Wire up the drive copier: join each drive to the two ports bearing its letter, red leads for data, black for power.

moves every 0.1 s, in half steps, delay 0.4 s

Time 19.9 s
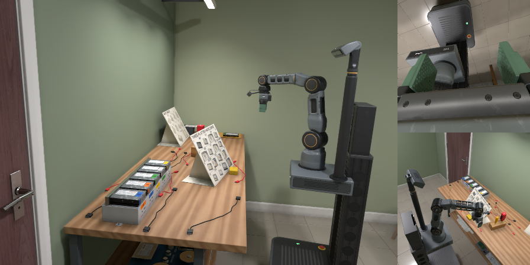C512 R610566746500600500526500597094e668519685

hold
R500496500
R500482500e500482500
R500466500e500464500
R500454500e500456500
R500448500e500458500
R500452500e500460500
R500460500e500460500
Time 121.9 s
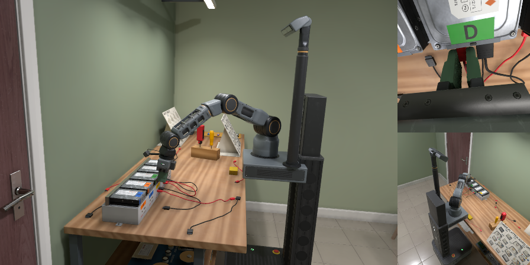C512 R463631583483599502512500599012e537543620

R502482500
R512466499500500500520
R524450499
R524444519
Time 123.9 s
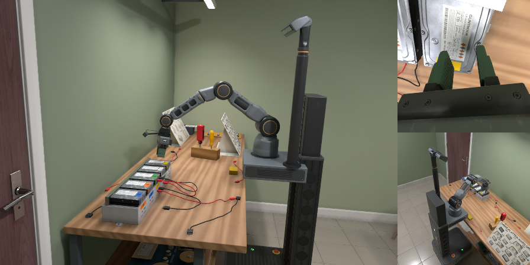C512 R451621655484599494470501595037e533530657

R471516609500480500500
R474532604500482500500
R475552594500484500500
R480566568502490502500
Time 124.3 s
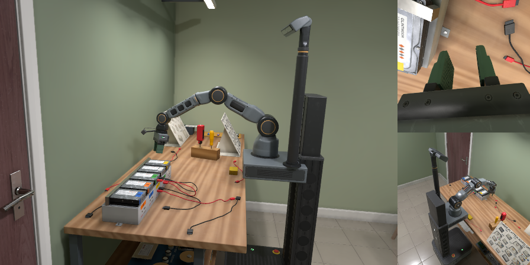C512 R445622680485598491453501588037e529540669

R490572533502494502500
R497560508
R498542500
R500522500
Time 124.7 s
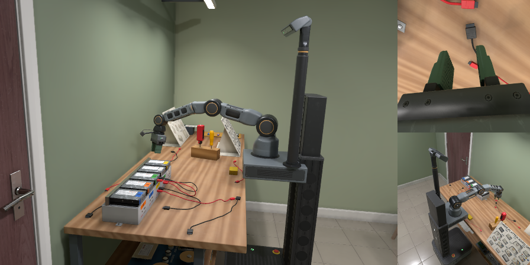C512 R439633700486598490443501582037e524561679

R500508500
hold
hold
R500500498
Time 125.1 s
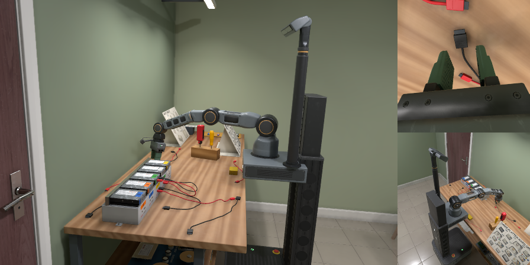C512 R439643701486598490442500581037e523568680

hold
R500500500
R500502500500502500494
R502506500
R502516498500502500500
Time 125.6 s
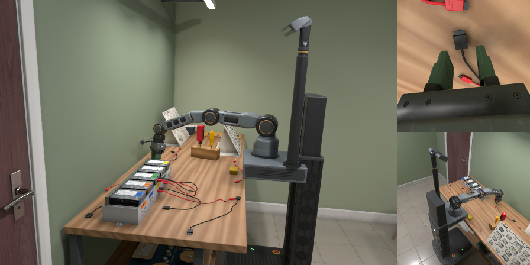C512 R439643701485598490442500582037e523569680

R502526496500504500500
R500532496500504500500
R500532496
R502528498500502500500
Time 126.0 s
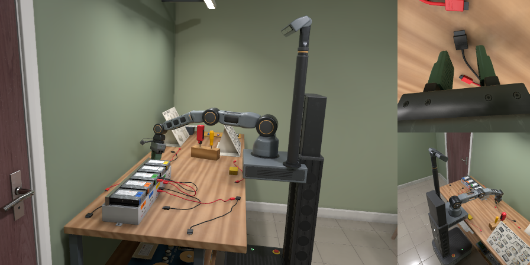C512 R439644701485598490443500582037e523569680

R500518500
R500510500
R500504500
hold
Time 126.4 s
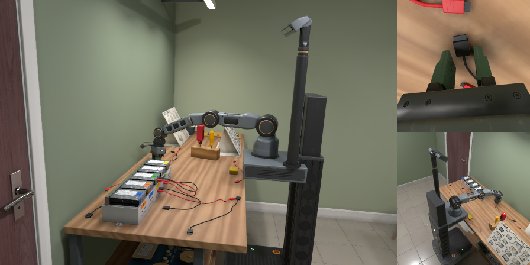C512 R440651700485598490445500583031e523573680

R500502500498500500470
hold
hold
hold
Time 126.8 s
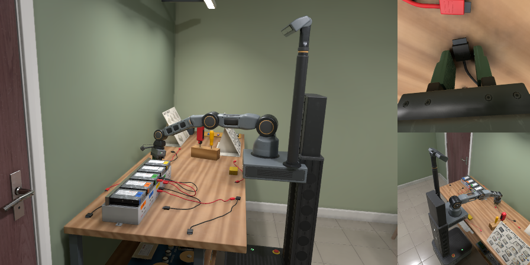C512 R440652700485598491445500584031e523574680

R502504498500500500500
hold
hold
hold
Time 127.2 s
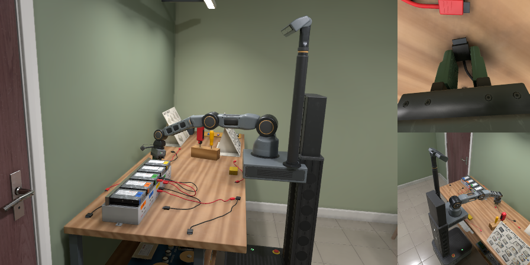C512 R439652700485598490445500584021e523575680

hold
hold
R500492498
R500478498
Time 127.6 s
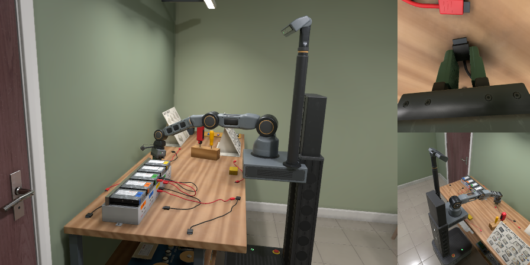C512 R440652700485598490445500584020e523574680

R500450502
R502426502
R502404504
R504394504
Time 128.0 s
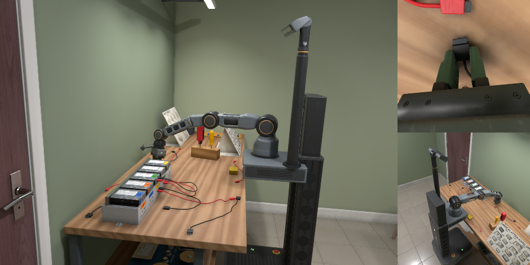C512 R439650700485598490445500584020e523572680

R506390505
R507388505
R511390507
R517392510
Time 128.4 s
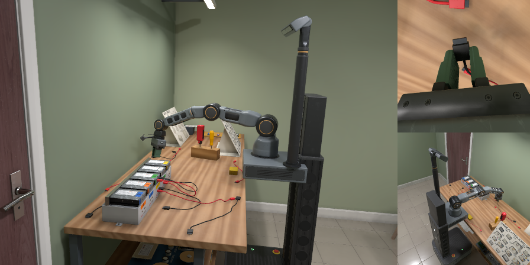C512 R440631700485598490445500584020e525558680

R521392512
R525392513
R529394513
R533394514
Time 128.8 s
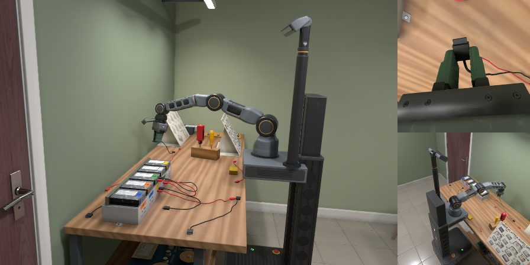C512 R442606702485598490445500584020e529544679

R534396516
R538398516
R543400515
R549402514
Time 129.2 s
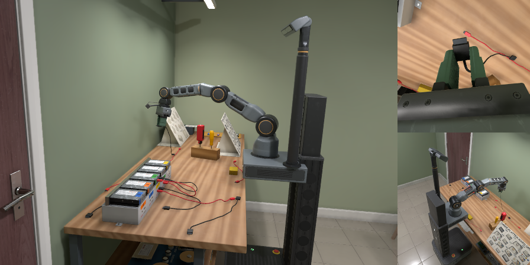C512 R449583705485598490445500584020e535533680

R555404512500504500500
R559414509500508500500
R563452491500510498500
R566498471500512498500
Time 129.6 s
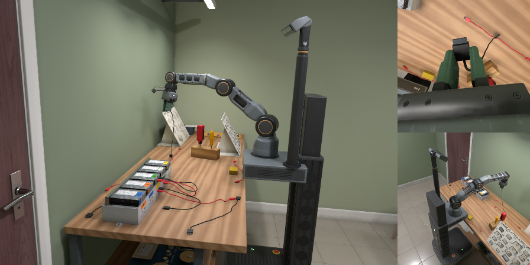C512 R458560709485598490445500584020e542524680

R550544453500516500500
R528576445500518500500
R517592440500518498500
R515592435498518498500
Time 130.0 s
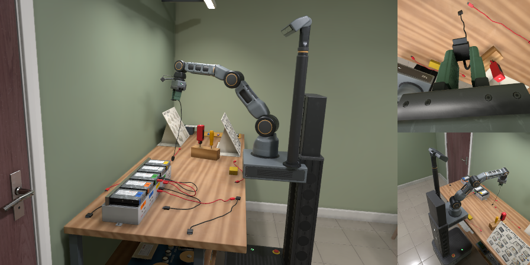C512 R472550707484598491452500588020e556511676

R516586431498520500500
R514584431500522500500
R512582429500520500500
R514584429500520500500
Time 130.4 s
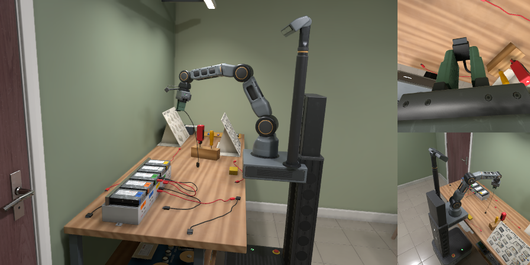C512 R477568694484598494465500594020e564505669

R514584429500522500500
R514582429498522500500
R516580427498520500500
R516580427500518500500
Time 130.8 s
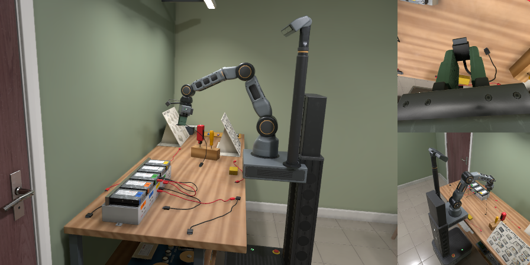C512 R480587678482598496480500598020e565504664

R518582428500518500500
R518582428500518500500
R516584431500516500500
R511586437498514500500
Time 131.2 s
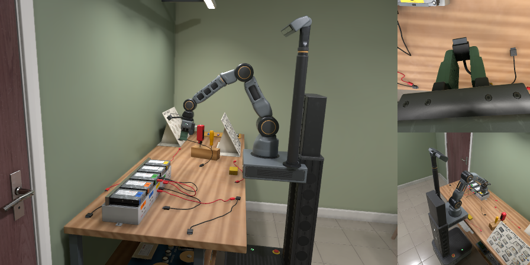C512 R483605662482598499496500600020e561506659

R498592449498510500500
R486596466500508500500
R472584485
R462566500
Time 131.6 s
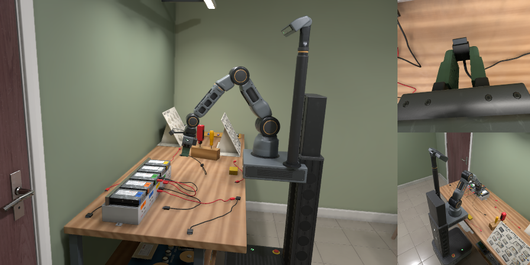C512 R487624647482598501508500600020e552511652

R465538506
R473512507
R483500504500500502500
R490498501
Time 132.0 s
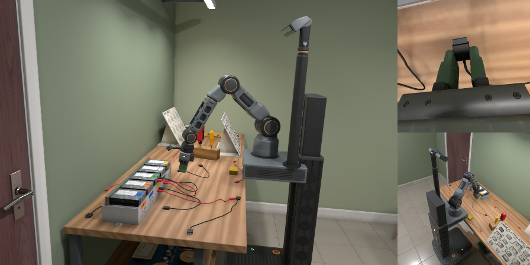C512 R481642643483598502512500599020e539524648

hold
hold
hold
R496500502
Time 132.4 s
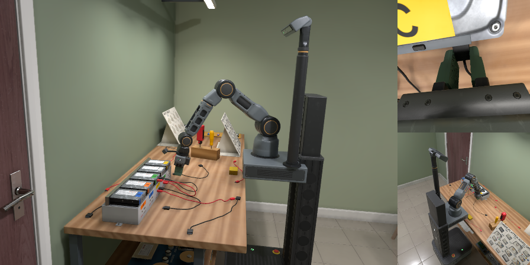C512 R477644643482598502512501599020e536527648

R492500503
R490500503
R488500503
R490500501
R490500501
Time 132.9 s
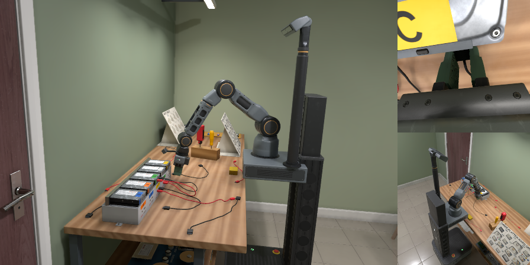C512 R476644643482598502512501599020e536527649

R490500501
R490500503
R488500503500502500500
R484500502
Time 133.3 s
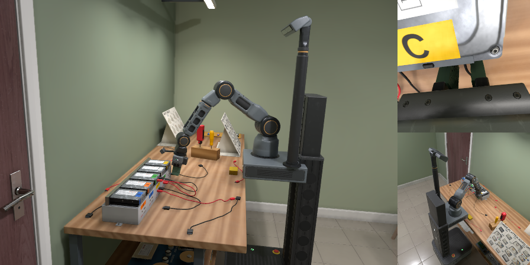C512 R474644644482598502512501599020e535528649

hold
hold
hold
R488500501
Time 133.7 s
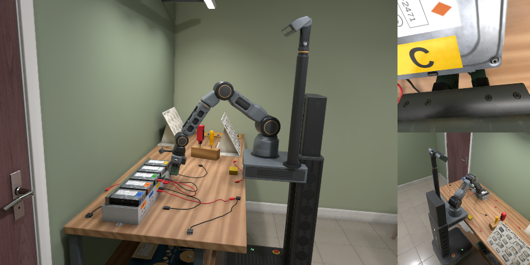C512 R472644644483598502512500599020e534530649

R486500502
R486500502
hold
hold
R492500501
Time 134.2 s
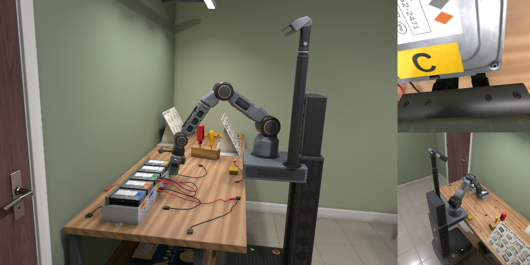C512 R472644644483599502513500599020e534530649

R496500500
R500500500
R504500500
R504500500
hold
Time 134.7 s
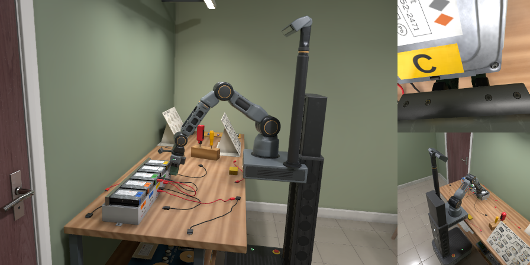C512 R472644644483598502513500599020e534530649

hold
R504500500500500498510
R504500500500500498505
hold
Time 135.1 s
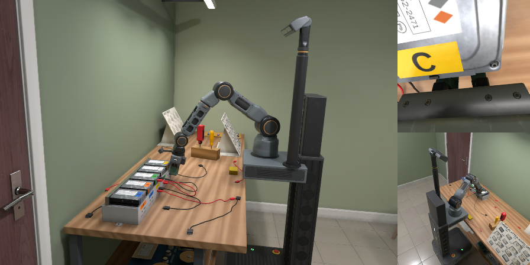C512 R472644644482598502513501599020e534529649

hold
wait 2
R502494500
R504484498
R508468499500502500512
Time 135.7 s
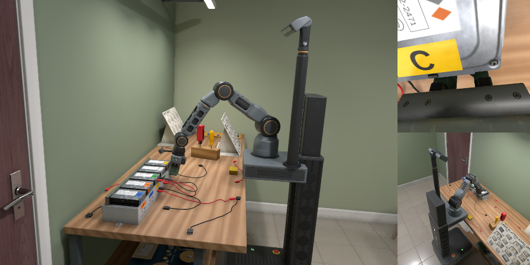C512 R472644644482598502512501599025e534529649

R516448498500504500500
R529434507500512500500
R545432527500524500500
R554448554500534500500
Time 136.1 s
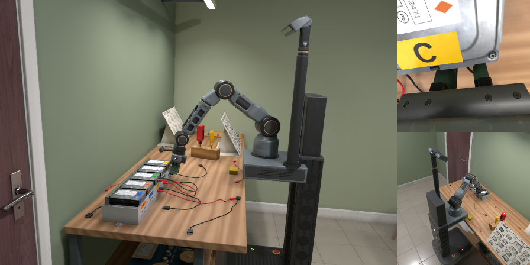C512 R473640644482598502513500599025e537526649

R555478581500540500500
R551502596500544498500
R549512602500546498500
R547514600502546500500
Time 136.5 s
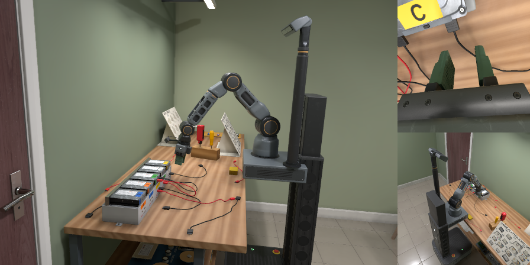C512 R482627650482598505529501596037e548515652

R547516600502548500500
R549516600500548498500
R549516602500548498500
R549518602500544500500
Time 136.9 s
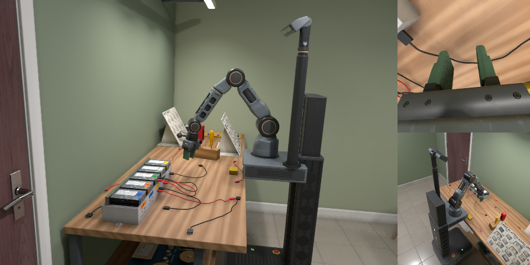C512 R493628672485598510560501580037e551512661

R547522600500538500500
R541532585502532498500
R527542559502524498500
R514544534500514500500
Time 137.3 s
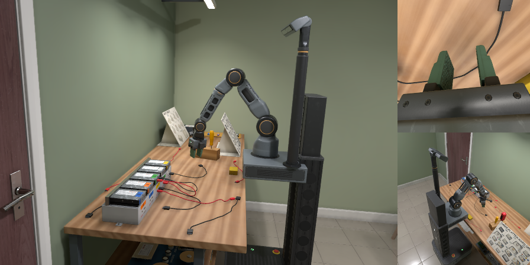C512 R504632694490599514584501555037e553512671

R506536515
R502522502
hold
hold
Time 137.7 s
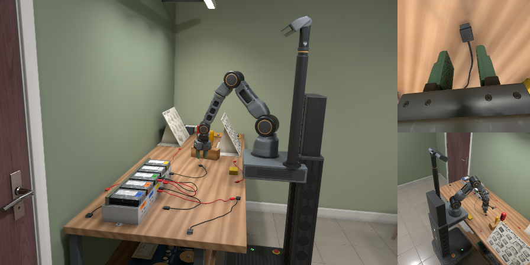C512 R510640707493599515592500538037e550517680

hold
hold
R500506500500498500494
R502512500500496500500
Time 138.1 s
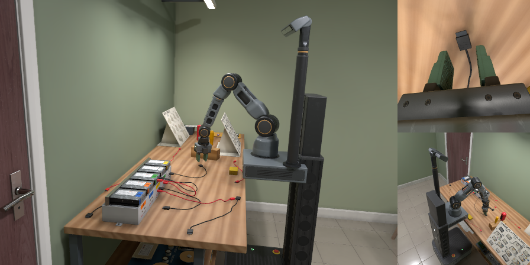C512 R510643708493599516592500538037e549519681

R502520498500490500500
R502528498500486498500
R502532498500490498500
R502530498500494500500
R500522498
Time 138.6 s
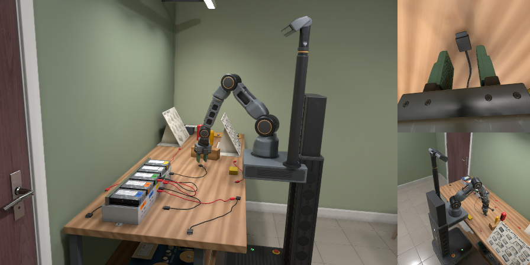C512 R510645708493599515591500542037e547520682

R500514500
hold
R500502500
hold
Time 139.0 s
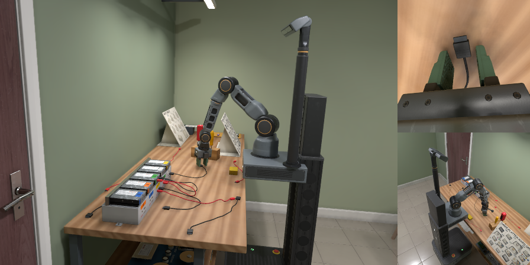C512 R511652707492599515588500547031e544524684

R500500500500500500469
hold
hold
hold
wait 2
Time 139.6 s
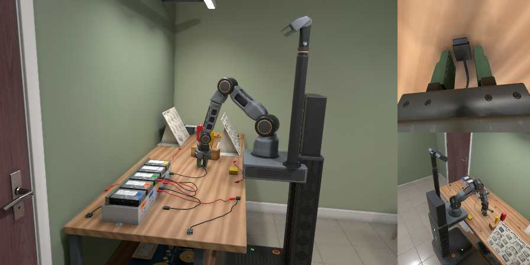C512 R511652707492599515588500547031e544525684

hold
hold
R500490500
R500476498500498500500
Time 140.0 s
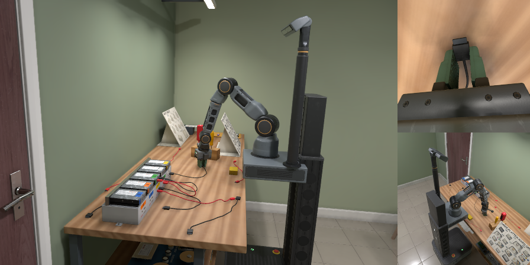C512 R511652707492599515588500547020e544525684

R502454486500496500500
R503436472500492500500
R507420453500486500500
R507416434500480500500
R504428414500474500500
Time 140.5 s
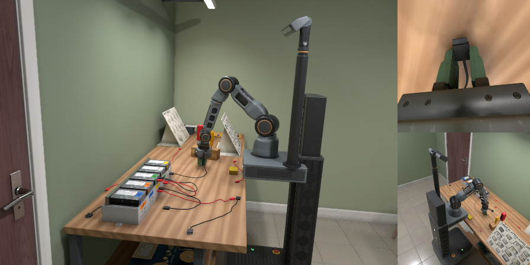C512 R511647706492599515588500548020e547521682

R499444399500470500500
R494462391498468500500
R491474384498466498500
R489484380498466498500
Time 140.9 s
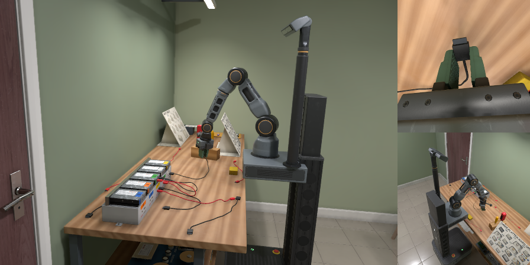C512 R512630692489598514580500560020e559508670

R485492380498464500500
R479496383498464500500
R473496384498464500500
R463498385498466500500
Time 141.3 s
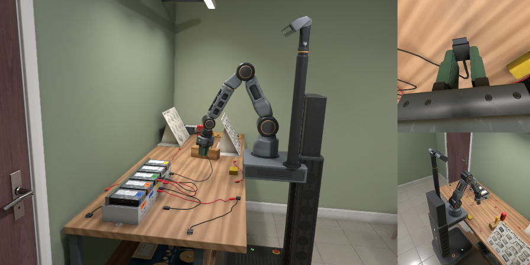C512 R511623667487599511563499578020e565504659

R452502390500466500500
R438506394500468500500
R429510401498470500500
R421518415498474502500
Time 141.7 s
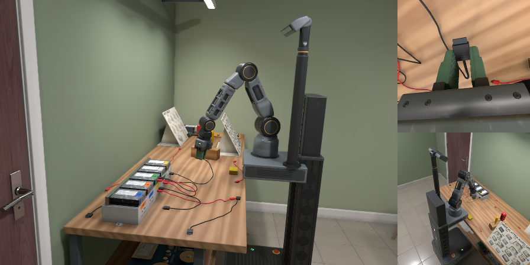C512 R505622642485599507540500592020e563505649

R416528428498478502500
R422536459498486500500
R433540490500494500500
R449526506500498502500
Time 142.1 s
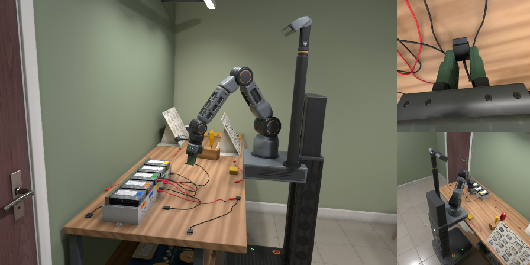C512 R491624621484599504519500598020e553513639

R467512506
R481502504
R490502503
hold
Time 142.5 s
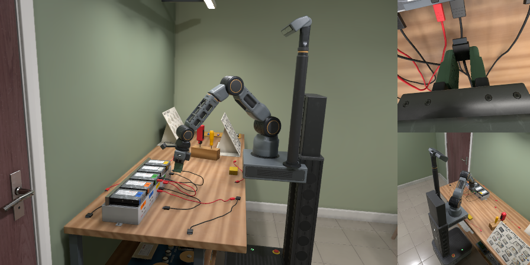C512 R477631616484599502512500599020e543523636

R500500500
hold
hold
R494500501
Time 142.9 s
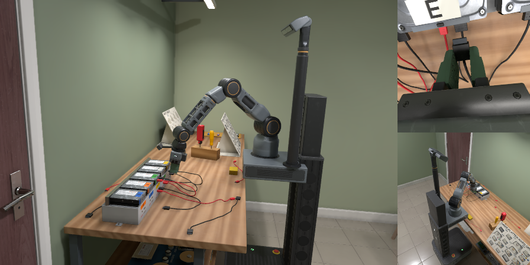C512 R474631616483599502512500599020e541525636

R490500501
R488500503
R486500502
R486500502
R488500503
R490500501
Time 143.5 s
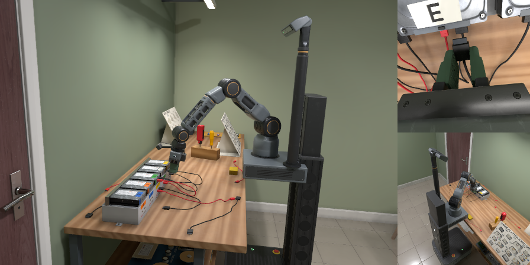C512 R473631616483599502512500599020e541525636

R490500501
R488500501
R486500502
R486500502
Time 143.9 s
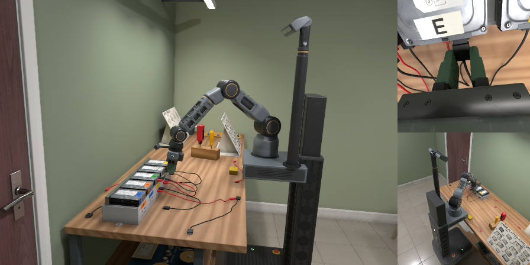C512 R470631617483599502512500599020e539527636

hold
R492500501500498502500
hold
hold
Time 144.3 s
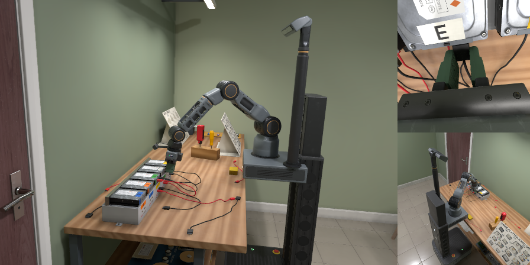C512 R468631617484599502512500599020e538528636

R490500501
R488500501
R488500501
hold
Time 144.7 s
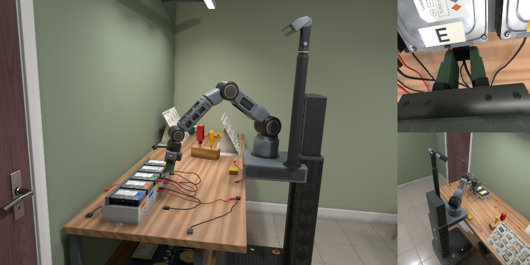C512 R468631617484599502511500599020e538528636

hold
R492500501
R498500500
R500500500
R504500498
hold
